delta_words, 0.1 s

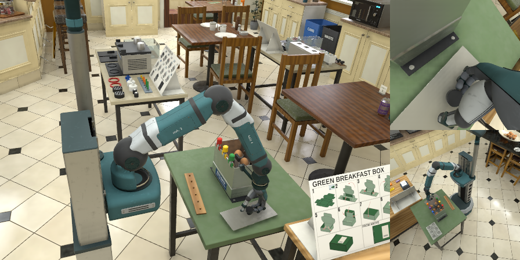R 273 1002 1057, -48 84 -25, 75 55 36, 41, tips 15 13 124, 23 68 98, 5 71 104. Base. Camera 1033, 2 51 86, 100 -5 0

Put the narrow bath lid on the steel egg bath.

R left 2 down 2 near 1 tipaway 0t500500500i500500500m500500500 B500500500
